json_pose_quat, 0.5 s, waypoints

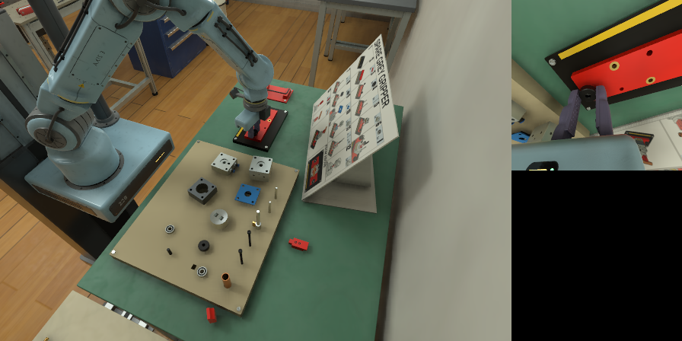R 452 298 17, 0 0 -100, 18 98 0, 23. Base. Camera 712 -303 602, -26 58 -77, 92 38 -2
{"arm": {"position": [0.452, 0.298, 0.017], "rotation": [0.001, 0.091, 0.996, 0.000], "gripper": 0.023}, "base": [0.000, 0.000, 0.000]}

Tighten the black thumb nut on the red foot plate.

{"arm": {"position": [0.463, 0.290, 0.020], "rotation": [0.002, 0.565, 0.825, 0.000], "gripper": 0.000}}
